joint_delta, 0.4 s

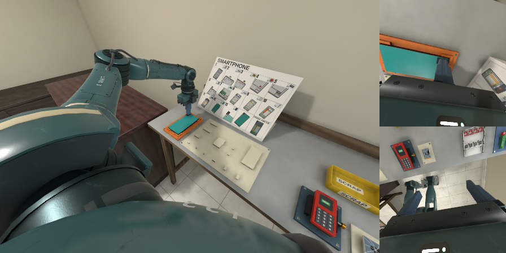R joints 116 77 -85 119 -69 113 -133, 330 -340 259, 0 0 -100, 0 -100 0, 110. L joints 102 58 -121 72 104 -72 100, 514 448 36, 0 -2 -100, 100 1 0, 0. Torso joints 350. Base. Camera 91 56 460, 54 49 -68, 67 -74 0

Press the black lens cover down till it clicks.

L493499501498499506499501 B500500500
